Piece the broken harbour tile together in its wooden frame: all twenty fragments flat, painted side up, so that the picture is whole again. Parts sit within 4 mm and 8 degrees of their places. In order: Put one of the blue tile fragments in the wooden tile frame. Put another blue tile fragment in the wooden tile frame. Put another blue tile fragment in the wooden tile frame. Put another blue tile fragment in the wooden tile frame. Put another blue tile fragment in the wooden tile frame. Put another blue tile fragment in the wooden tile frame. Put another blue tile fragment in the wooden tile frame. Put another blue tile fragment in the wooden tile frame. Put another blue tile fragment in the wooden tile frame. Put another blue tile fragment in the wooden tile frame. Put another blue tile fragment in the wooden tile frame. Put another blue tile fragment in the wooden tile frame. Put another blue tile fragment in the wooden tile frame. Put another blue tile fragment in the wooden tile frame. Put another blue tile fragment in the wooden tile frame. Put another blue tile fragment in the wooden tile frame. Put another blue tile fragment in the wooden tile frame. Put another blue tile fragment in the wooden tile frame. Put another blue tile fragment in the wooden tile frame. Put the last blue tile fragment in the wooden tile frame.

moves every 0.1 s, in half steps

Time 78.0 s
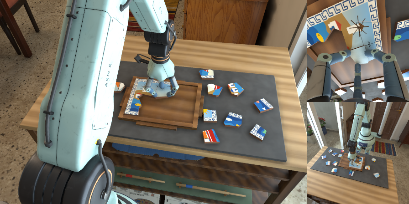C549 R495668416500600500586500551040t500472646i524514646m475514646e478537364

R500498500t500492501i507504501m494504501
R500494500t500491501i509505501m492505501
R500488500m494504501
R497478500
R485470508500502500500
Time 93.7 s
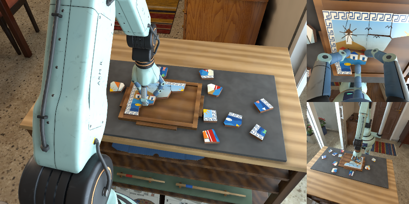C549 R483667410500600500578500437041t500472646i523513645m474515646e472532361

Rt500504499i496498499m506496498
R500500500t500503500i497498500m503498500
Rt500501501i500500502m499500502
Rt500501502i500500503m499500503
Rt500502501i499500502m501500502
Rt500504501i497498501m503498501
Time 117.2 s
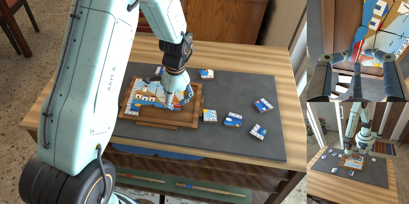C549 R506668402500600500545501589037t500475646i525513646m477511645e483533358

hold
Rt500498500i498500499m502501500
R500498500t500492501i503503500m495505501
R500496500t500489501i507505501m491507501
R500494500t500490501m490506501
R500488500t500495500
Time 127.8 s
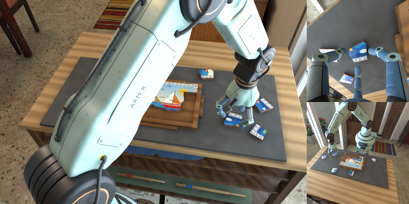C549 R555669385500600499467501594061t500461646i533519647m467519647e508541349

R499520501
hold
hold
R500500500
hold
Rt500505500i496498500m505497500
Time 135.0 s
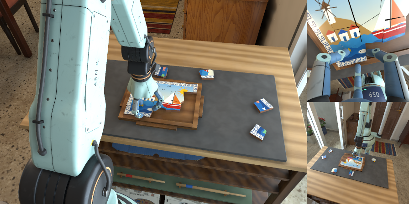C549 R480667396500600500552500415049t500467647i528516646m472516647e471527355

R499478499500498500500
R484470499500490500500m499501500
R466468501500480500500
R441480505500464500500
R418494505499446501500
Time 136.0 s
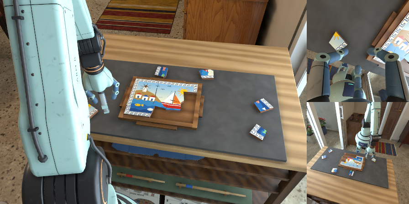C549 R443660398501600500598499482055t500464647i531518647m469518647e454524352

R415514506499446501500
R441524505499462501500
R466532501500478503500
R486532500
R496530502501498501500
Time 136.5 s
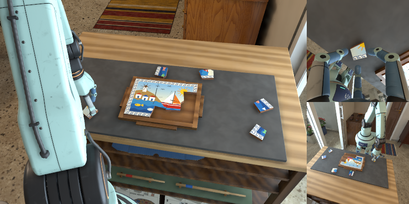C549 R429667399500600500599500513055t500464647i531518647m469518647e446528358

R501526501
R501518501
R500510500
hold
hold
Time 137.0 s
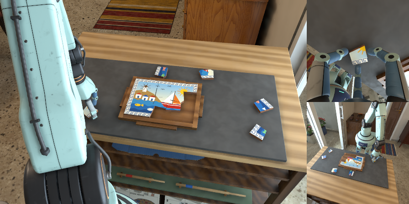C549 R429671399500600500599500513055t500464647i531518647m469518647e445531361

hold
Rt500506500i495497500m505497500
hold
Rt500506500
Rt500506500i495497500m505497500
Rt500501500i499500500m505497500
Rt500504498i496497498m504497498
Rt500507497i492495497m507496497
hold
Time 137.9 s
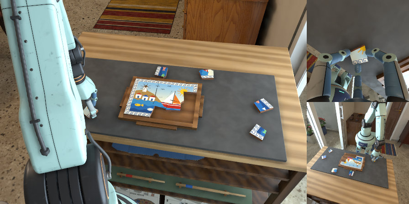C549 R429671399500600500599500513043t500471647i526515646m475515647e445531360

R500500500
hold
R500502500t500504499i494497498m506496498
Ri493496498m507496498
R500500500t500504499i492495497m508495497
Rt500505498i491495496m509494496
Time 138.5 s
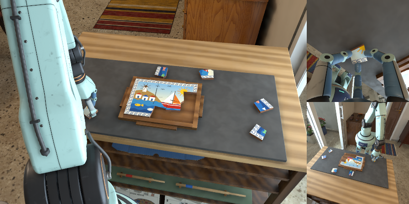C549 R429670399500600500599500513035t500475645i523513646m478513646e446531360

R499498499t500504499i493496497m507496497
Rt500503499i494497498m505497498
R500496500
hold
R500492500
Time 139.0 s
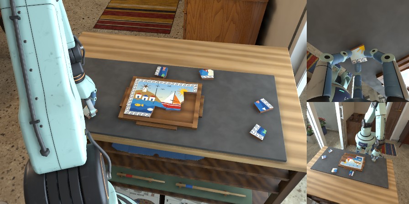C549 R429670399500600500599500513035t500475646i523513646m478513646e446530360

R500488500
R510480501500498500500
R527472503500496500500
R555468505500492500500
R584466507500488500500
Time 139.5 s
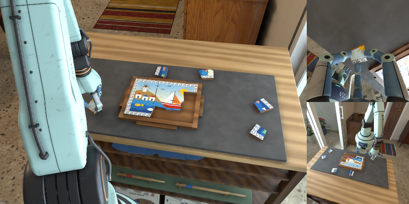C549 R438663400500600500599500517035t500475646i522513646m478513646e450526355

R611474511499486499500
R629488514499484499500
R639498515500482500500t500505498i493496497m507496497
R645500518500480500500t500506498i492495497m508495497
R645500515500480497500
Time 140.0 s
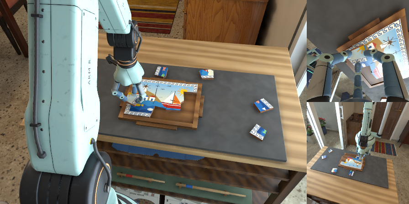C549 R474660404499600500594501533035t500475646i522513646m478513646e465526354

R645500515500480497500
R643500517500480497500
R643500517500480497500
R633500516500482497500
R614500513500486497500
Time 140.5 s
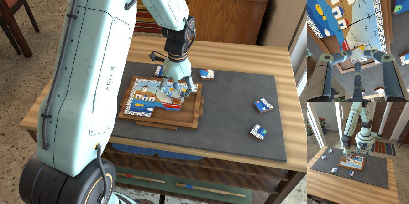C549 R511660408499600500587501549035t500474646i522513646m478513646e482532356

R582506509500488497500
R551514507
R526520505500496500500t500505498i493496497m507496497
R510520501t500504499i495497498m505497498
R503514500
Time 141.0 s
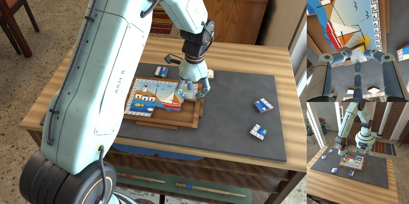C549 R521664410499600499585501553035t500474646i522513646m478513646e489537359

R500506500500500497500
hold
hold
hold
R500502503i496498498m504498498
R502504504t500503499m503498499
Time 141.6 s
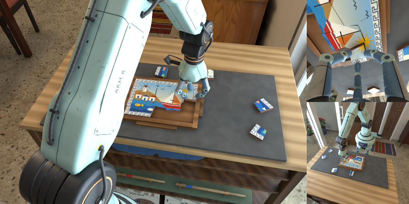C549 R521665410500600499585500553035t500475646i522513646m478513646e489538360

R501506501t500502499i497498499
R500508500
R497506503i498499499
R496504504m502499499
R497504503
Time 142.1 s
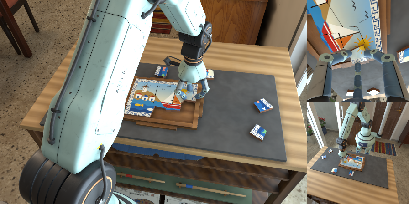C549 R521667411500600499585500553035t500474646i522513645m478513646e489539361

R499506501
R500506500
R500506500
hold
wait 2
R500500500t500499500i500499500m500500499
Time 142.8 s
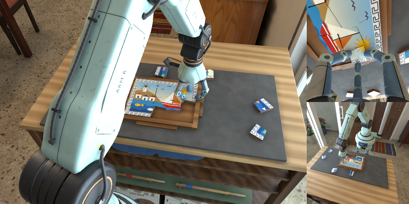C549 R520668411500600500585500553035t500474646i522513645m478513646e490539361

R500498500t500496501i503502501m497502501
R503496500t500494501i506503501m494503501
R506494503
R510492504t500497500
R517492505
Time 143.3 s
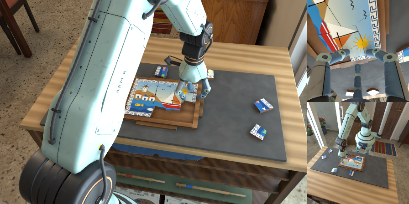C549 R522666411500600499585500553047t500468647i527516646m473516646e490539361

R521494506
R519500506
R513504504
R506506503
R501506501
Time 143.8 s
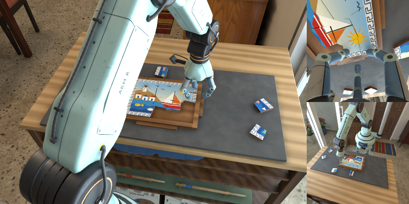C549 R526667412500600499585500553048t500468647i528516646m472516646e492541361

R500508500
R500506500
R500504500
R500502500
R500502500
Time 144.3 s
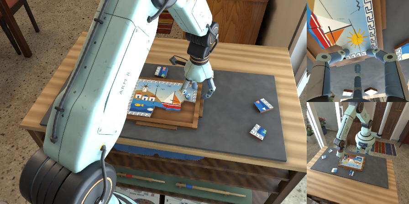C549 R526668412500600499585500553048t500468647i528516646m472516646e492542362

hold
hold
R500490500t500493500i506503500m495503500
R501478501501498501500t500492500i507504500m493504500
R509468517501488501500
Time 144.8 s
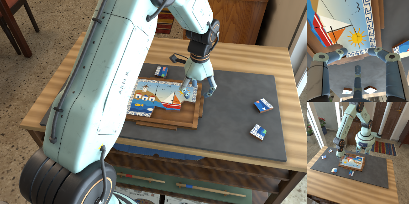C549 R526665413500600500584500555060t500461647i533519646m467519647e492540361

R520464540500476500500
R535474574499456499500
R546490600500438500500
R549506606500434500500
R545516595500442500500
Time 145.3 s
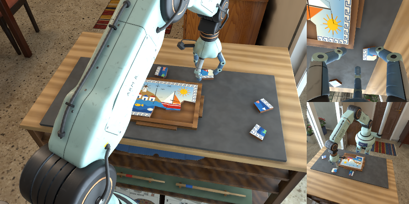C549 R536661435500600499549501587064t500460647i534520646m465520646e496553369

R533526570501456499500
R518534542503474500500
R509534520503488500500
R503532506501496499500
R500526500
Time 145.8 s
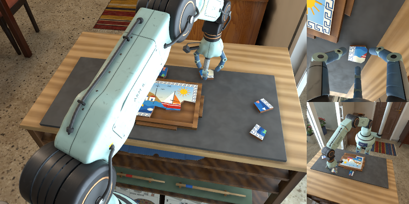C549 R540670443500600499533501594064t500460647i534520646m465520646e500568376

R500518500
R500510500
hold
hold
hold
Rt500505500i496498500m504498500
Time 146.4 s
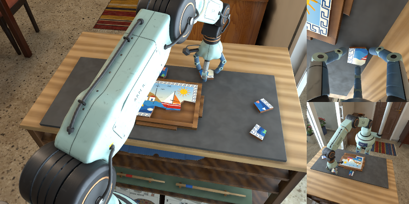C549 R540671443500600500533500594064t500460647i534520646m465520646e500569376

R501500501
Rt500505500m504498500
Rt500505500i496498500m504498500
Rt500505500i496498500m504498500
Rt500499500i501500500m504498500
R500498500t500501500i499499500m501500500
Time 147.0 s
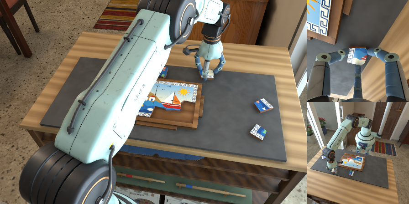C549 R540671443500600500533500594052t500467647i530518647m471517647e500570376

Rt500505499i495497499m504497499
R499498501t500507498i492495498m507496498
R499498501
R500498500t500506499i493496498m507496498
R500498500t500505499i493496498m507496498
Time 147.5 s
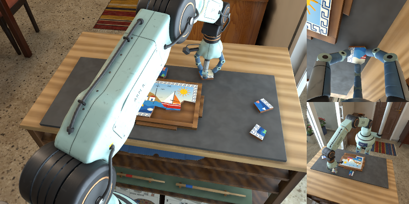C549 R540671444500600500533500594043t500471646i527515646m474514646e500569376

R500496500t500506498i492496497m508496497
R500494500t500507498i491495497m509495497
R500490500i490495497
R500484497
R494476486500490500500
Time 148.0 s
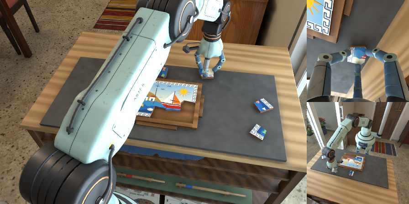C549 R540669443500600500533500594043t500472646i527515646m474514646e500568376

R486468471500474500500
R473464447500454500500
R462466426500436500500
R453478410500422500500
R449492400497412500500
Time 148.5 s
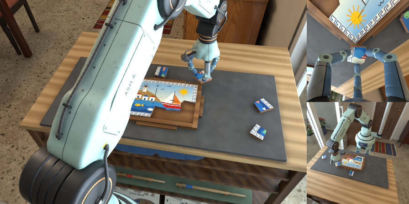C549 R532661428500600501486499599043t500472646i527515646m474514646e494548366

R444498393497406500500
R447500396497408500500
R453500407497420500500
R462502423499434501500
R474508451499456501500
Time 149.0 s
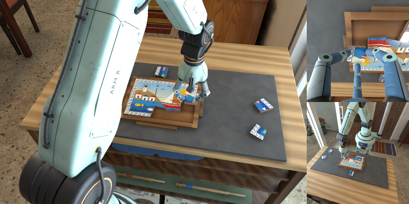C549 R519661402500600500421500561043t500472646i527515646m474513646e487532354

R485516472497474500500
R494520489497488500500
R498518496
hold
R500502500500500500500
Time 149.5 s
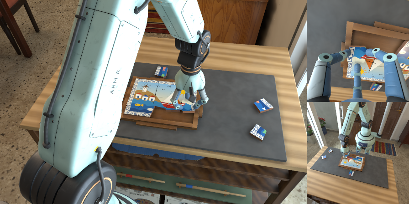C549 R517665398500600499414500551043t500472646i527515646m474513646e487532354

hold
hold
R500502503500498500500t500505498i491495497m508497497
R500504506i492496497
R502506504i493496498m507498498
R501508501t500504499
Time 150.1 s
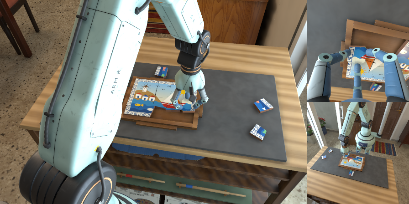C549 R517665399500600499413500550043t500472646i527516646m475513646e488533355

R499506501m506498498
R496504504t500503499i494496498
R497504503i494497498m505498498
R499506501
R500506500
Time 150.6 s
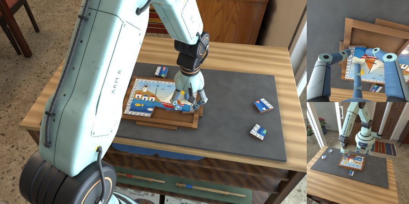C549 R517667399500600499413500550043t500472646i527515646m475514646e488534356

R500506500
R500504500
R500502500
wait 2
Rt500502499i495498498m504499499
R500498500t500497500i499500499m500501500
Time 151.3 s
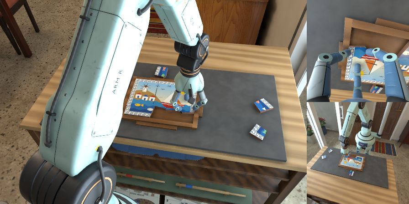C549 R517668399500600499413500550043t500472646i527515646m475514646e488534356

Rt500493501i503502500m495504501
R500494500t500491501i505503501m493505501
R500486500i505503501
R503478500
R514470500500506500500
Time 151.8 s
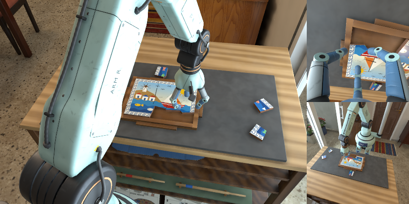C549 R518664399500600499414500551058t500463647i532518647m468518647e487533355

R533468500500512500500
R559478501500522500500
R584492502500532500500
R605500502500540500500
R616502502500544500500
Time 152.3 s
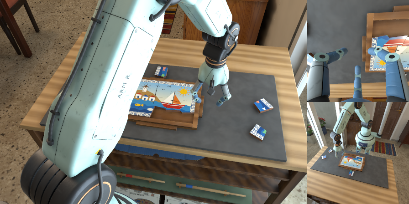C549 R539660400500600499431500572058t500463647i532518647m468518647e495535353

R622500502500546500500
R622500502501546499500
R620500500501546499500
R620502500500544497500
R606508501499540499500
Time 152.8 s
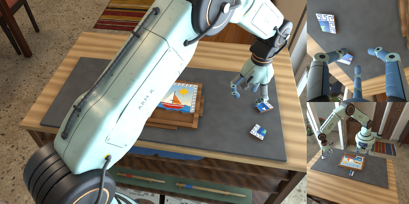C549 R571661400500600499467501595058t500463647i532518647m468518647e512550354

R584516502501532499500
R555526502501522499500
R533532500501512499500
R516532501
R504530501
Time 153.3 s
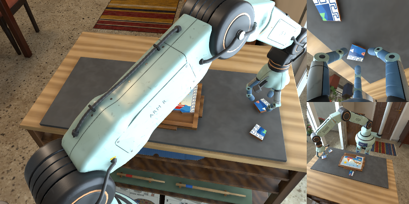C549 R582668401500600500481500598058t500463647i532518647m468518647e521562355

R500526500
R500518500
R500510500
hold
hold
hold
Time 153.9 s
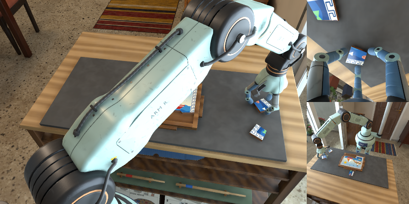C549 R582672401500600500481500598058t500463647i532518647m468518647e522565355

Rt500505500i495498500m505497500
hold
Rt500505500i495497500m505497500
Rt500505500i495497500m505497500
Rt500505500i498499500m501500500
Rt500503499i497498499m504498499
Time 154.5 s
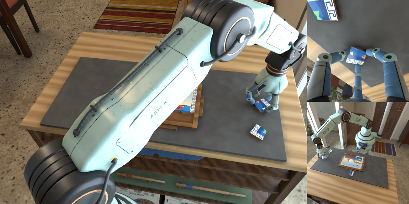C549 R582671401500600500481500598047t500469647i527516647m472516647e522564355

Rt500505498i492495497m508495497
Rm509495497
Rm508496497
Rt500505499i493496498m507496498
R500502500t500504499i494497498m507496498
Rt500505499i493496498m508496498
R500500500t500504499i491496497m509495497
Rt500505498i490495496m510495496
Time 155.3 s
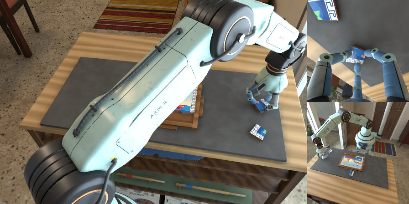C549 R582671401500600500481500598038t500474645i524513646m476513646e522564355

R500498500
hold
R500496500500502500500
R500496500
R500492500
R500488500
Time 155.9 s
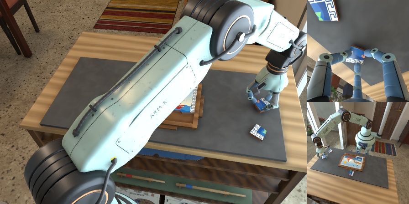C549 R582670401500600500482500598038t500474645i524513646m476513646e521564355

R490480499500506500500
R473472497500518500500
R447466495500538500500
R418462494500560500500
R391470494499578501500
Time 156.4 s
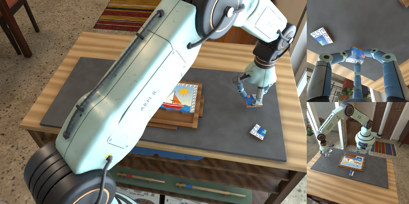C549 R568661400501600500517500599038t500474645i524513646m476513646e514551354

R372486490499590501500
R362498489499600501500
R362500489500602503500
R360500489500602503500
R360500489499602501500
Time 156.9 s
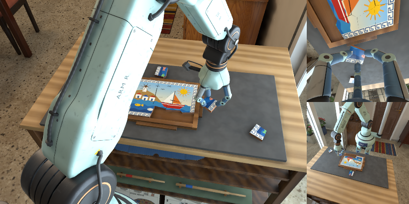C549 R531660396501600500589500545038t500474645i524513646m476513646e495534352

R358500488499604501500
R362500489500600503500
R372500490501594501500
R392500492501582501500
R422506495500560503500
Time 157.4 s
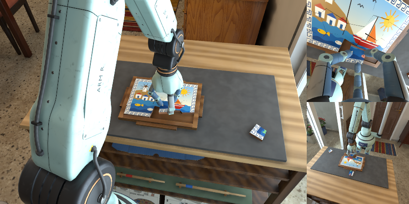C549 R498660393501600500593499464038t500474645i524513646m476513646e478525349

R450514497500538503500
R473518499499520501500
R490518499
R499512501
R501506501
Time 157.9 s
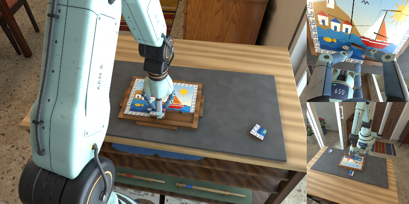C549 R493664393500600499588499452038t500474645i524513646m476513646e476526352

hold
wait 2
R501500499t500504499i492496497m509496497
R501504499m508496497
R500508500t500503499i493497498m507497497
R501508501
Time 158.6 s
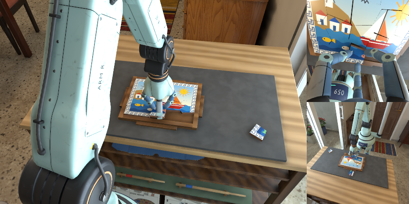C549 R493665393500600499588500452038t500474646i524512646m476513646e476527352

R500506503t500503499i494498498
R499504504m506498498
R497506503
R499506501t500502499
R500506500
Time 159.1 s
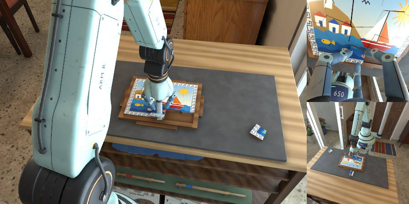C549 R493667394500600499588500452038t500474646i524513646m476513646e477528354

R500504500
R499502499
hold
R500500500i495498498
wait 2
Rt500499500i498500499m502500499
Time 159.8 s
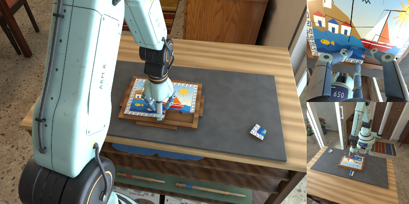C549 R493668394500600499588500452038t500474645i524513646m476513646e477528354

R500498500t500492501i505504500m495504500
R500496500t500488501i509507501m491507501
R500496500i509506501m491506501
R500488500i506504501
R500478503
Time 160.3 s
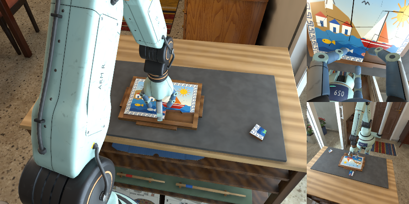C549 R493665394500600499588500452060t500462646i533519647m467519647e476527353

R500470514500496500500
R501468534500490500500
R503480564500482500500
R507494589500476500500
R511500611500470500500
